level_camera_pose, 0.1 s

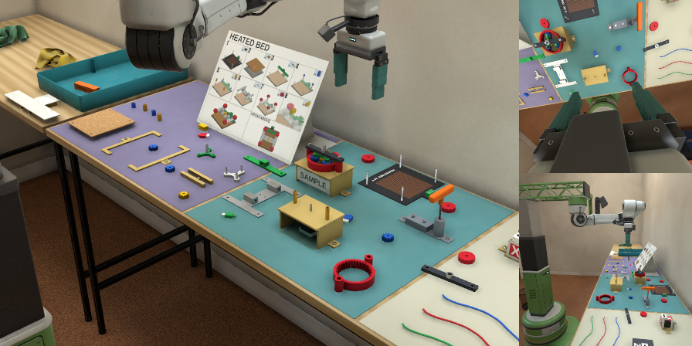R 195 570 1444, 0 100 0, 66 0 -75, 94. Base. Camera 934, -1 47 88, 100 3 0
R549642611500600500566500425094 B500500500

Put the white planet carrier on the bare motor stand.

B509508503
